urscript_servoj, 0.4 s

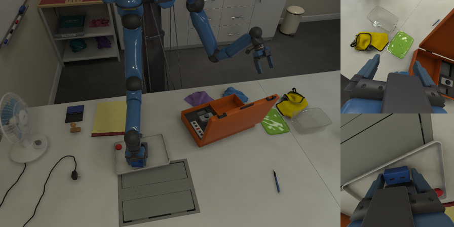R joints 28 45 40 0 -85 6, 608 -491 35, 0 0 -100, -55 -84 0, 76. L joints 30 24 119 17 -105 -16, 572 425 295, 64 4 -77, 6 -100 0, 94. Torso joints 642. Base. Camera 1293 -676 1182, -58 34 -74, 51 86 0
servoj([0.4809, 0.7810, 0.6988, 0.0010, -1.4768, 0.0963]) # right
rq_move(48) # right
servoj([0.5238, 0.4121, 2.0692, 0.3037, -1.8286, -0.2851]) # left
rq_move(0) # left
set_torso([0.642])
set_base([0.000, 0.000, 0.0000])

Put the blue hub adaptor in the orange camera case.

servoj([0.4807, 0.7826, 0.6951, 0.0008, -1.4746, 0.0966]) # right
rq_move(67) # right
